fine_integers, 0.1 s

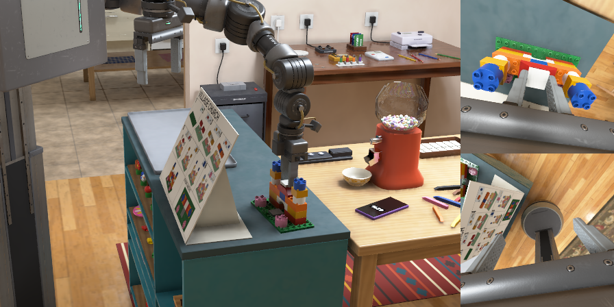R 456 -38 443, 0 0 -100, 0 -100 0, 110. L 605 317 101, 0 1 -100, 79 -61 0, 31. Base. Camera 1295 -1184 803, -47 81 -36, 86 51 2
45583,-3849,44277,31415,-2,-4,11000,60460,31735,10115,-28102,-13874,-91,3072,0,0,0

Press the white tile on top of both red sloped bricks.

45573,-3834,44281,31414,-1,1,11000,60475,31746,9393,-28103,-13876,-91,24,3,6,-3
